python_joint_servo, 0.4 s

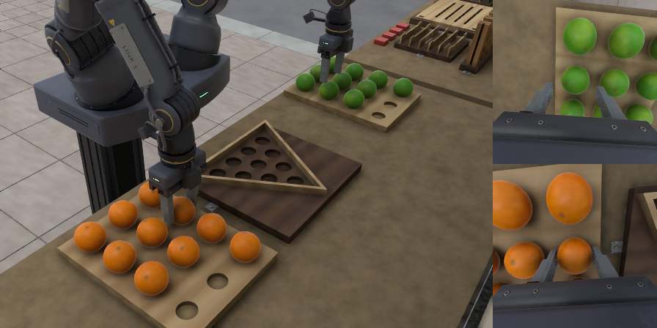R joints 3 37 -11 113 -27 29 10, 412 -275 47, 0 0 -100, -1 100 0, 56. L joints 21 24 -7 112 -25 38 -7, 378 378 97, 0 0 -100, -1 100 0, 70. Torso joints 542. Base. Camera 952 -806 701, -48 66 -58, 79 61 3
right.servo_j([0.061, 0.639, -0.198, 1.976, -0.469, 0.506, 0.182])
right.gripper.move(0.056)
left.servo_j([0.362, 0.411, -0.120, 1.960, -0.438, 0.657, -0.125])
left.gripper.move(0.070)
torso.move(0.542)
base.move(0.000, 0.000, 0.000)

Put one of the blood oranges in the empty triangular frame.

right.servo_j([-0.049, 0.554, -0.174, 1.970, -0.437, 0.635, 0.246])
right.gripper.move(0.053)
